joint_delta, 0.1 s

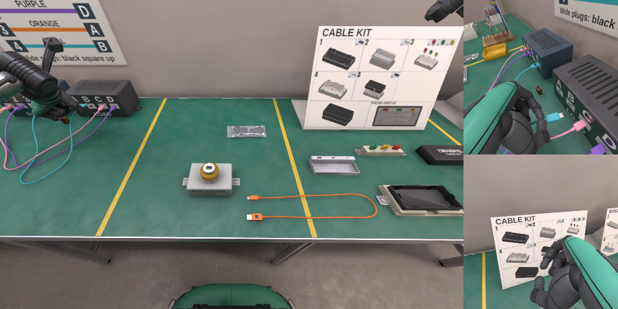R joints 129 74 -78 108 78 -90 78, 545 -327 321, 26 33 -91, 78 -62 0, 4, tips 17 33 106, 18 61 108, 7 44 74, -10 40 66, -21 39 60. L joints 80 68 -63 90 39 -80 112, 640 492 74, 44 -7 -89, -14 -99 0, 0, tips 18 -38 107, 20 -50 108, 7 -45 63, -10 -43 56, -22 -42 51. Torso joints 153. Base. Head 0 35. Camera 192 0 387, 65 0 -76, 0 -100 0

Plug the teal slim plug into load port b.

R501500500500500499500501t500499500i500501500m500500500r500500500l500500500 L491478493455479506521501t500490494i502509493m500500500r500500500l500500500 B500500500
